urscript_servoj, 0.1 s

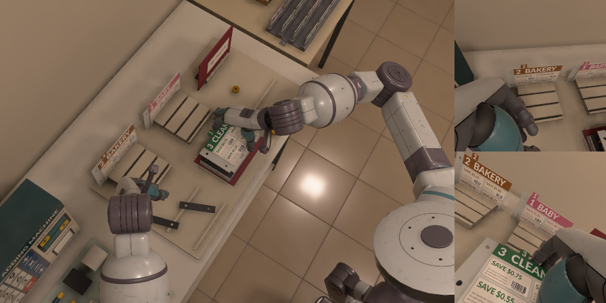R joints 111 44 -64 121 53 -90 63, 724 -87 83, 3 4 -100, 99 10 4, 106, tips 21 -6 154, 30 120 155, 6 121 155. L joints 117 57 -54 103 92 -92 72, 736 233 218, -27 -56 -79, -88 -19 43, 16, tips 21 -40 153, 30 -76 154, 6 -76 154. Torso joints 282. Base. Camera 413 494 1386, 20 -37 -91, -76 -64 9
servoj([1.9432, 0.7721, -1.1239, 2.1163, 0.9302, -1.5745, 1.1051]) # right
rq_move(28) # right
set_thumb([0.021, -0.006, 0.154]) # right
set_index([0.030, 0.120, 0.155]) # right
set_middle([0.006, 0.121, 0.155]) # right
servoj([2.0495, 0.9915, -0.9401, 1.7892, 1.6106, -1.6045, 1.2642]) # left
rq_move(221) # left
set_thumb([0.021, -0.040, 0.153]) # left
set_index([0.030, -0.076, 0.154]) # left
set_middle([0.006, -0.076, 0.154]) # left
set_torso([0.282])
set_base([0.000, 0.000, 0.0000])

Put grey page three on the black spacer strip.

servoj([1.9472, 0.7667, -1.1273, 2.1118, 0.9304, -1.5820, 1.1022]) # right
rq_move(60) # right
set_thumb([0.022, 0.005, 0.156]) # right
set_index([0.029, 0.110, 0.156]) # right
set_middle([0.006, 0.119, 0.155]) # right
servoj([2.0367, 1.0449, -0.9396, 1.8556, 1.5369, -1.5090, 1.1924]) # left
rq_move(220) # left
